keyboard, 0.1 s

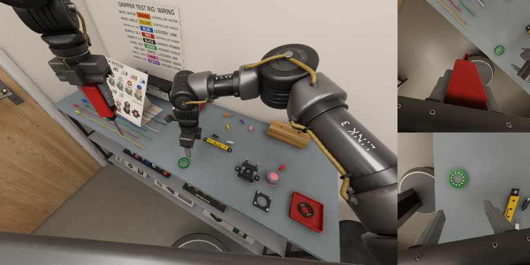R -33 523 365, 0 100 0, 19 0 98, 69. L -281 275 353, 0 100 -1, 100 0 -4, 42. Base. Camera 1521, 0 76 65, 100 0 0

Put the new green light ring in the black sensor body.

L> x10 B 0 0 1.4
